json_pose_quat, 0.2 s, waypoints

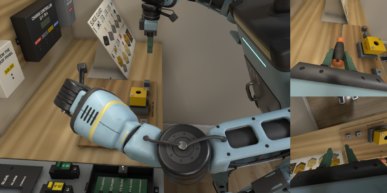R 446 -280 174, 0 0 -100, 5 100 0, 40. L 629 -31 98, -8 -76 -64, -98 17 -7, 32. Base. Camera 468 561 578, -1 -79 -62, -100 -1 2
{"right": {"position": [0.446, -0.280, 0.174], "rotation": [0.002, 0.026, 1.000, -0.002], "gripper": 0.040}, "left": {"position": [0.629, -0.031, 0.098], "rotation": [0.301, 0.573, -0.702, 0.298], "gripper": 0.032}, "base": [0.000, 0.000, 0.000]}

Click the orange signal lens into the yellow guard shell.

{"left": {"position": [0.612, -0.048, 0.137], "rotation": [0.249, 0.512, -0.773, 0.280], "gripper": 0.000}}
